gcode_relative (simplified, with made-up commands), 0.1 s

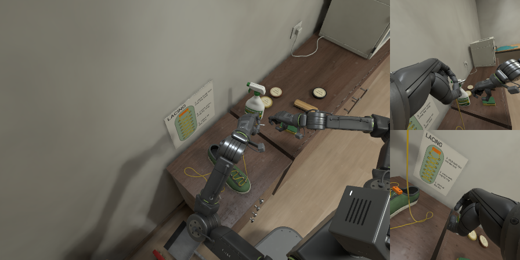R 527 -238 253, 23 25 -94, 95 15 28, 6, tips 14 26 90, 15 53 91, 5 36 62, -8 33 55, -18 33 50. L 501 -90 464, -4 -62 -78, -70 58 -42, 0, tips 15 -32 90, 16 -43 92, 5 -38 55, -8 -35 49, -18 -34 45. Base. Camera 193 322 1295, 46 -22 -86, -59 -80 -10

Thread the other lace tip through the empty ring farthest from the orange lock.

T1 G91 G1 X0.0 Y0.0 Z0.0 A0.0 B0.0 C0.0 S6.7
T2 G91 G1 X2.6 Y2.3 Z23.2 A-1.4 B-0.6 C1.5 S0.0
T2 M100 (ring) 0.0 0.2 1.2
